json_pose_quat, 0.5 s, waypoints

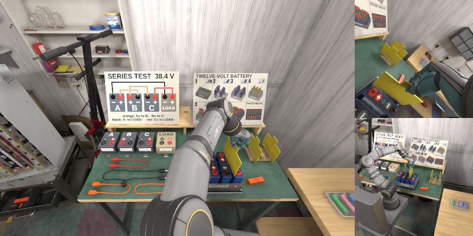R 406 -19 240, 1 0 -100, 12 -99 1, 0, tips 13 30 105, 17 41 105, 4 43 105. Base. Camera 23 169 689, 76 9 -65, 12 -99 0
{"arm": {"position": [0.406, -0.019, 0.240], "rotation": [0.003, 0.998, 0.061, 0.004], "gripper": 0.000, "thumb": [0.013, 0.030, 0.105], "index": [0.017, 0.041, 0.105], "middle": [0.004, 0.043, 0.105]}, "base": [0.000, 0.000, 0.000]}

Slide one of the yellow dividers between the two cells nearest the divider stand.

{"arm": {"position": [0.408, -0.023, 0.238], "rotation": [0.004, 1.000, 0.023, -0.007], "thumb": [0.014, 0.038, 0.103], "index": [0.017, 0.036, 0.103], "middle": [0.004, 0.042, 0.104]}}
